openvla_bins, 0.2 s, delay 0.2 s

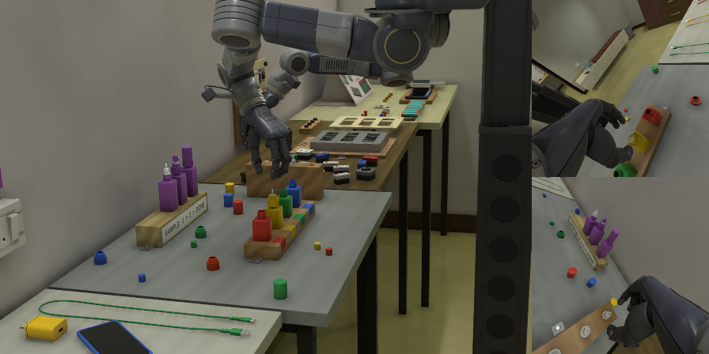R -25 -88 2003, 4 97 26, -98 9 -20, 25, tips 15 16 125, 15 69 125, 6 44 75, -10 40 66, -22 39 60. L 4 -14 1647, 3 97 25, -67 -17 72, 39, tips 15 -20 125, 24 -74 125, 6 -74 125, -10 -40 65, -22 -39 59. Base. Camera 576, -4 -96 -26

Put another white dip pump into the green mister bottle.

128 128 128 128 128 128 0 128 137 126 129 120 125 128 128 127 128 128 127 128 128 127 116 118 123 125 65 111 102 128 128 128 128 128 128 128 128 128 128 128 128 128 128 128 128 128 128
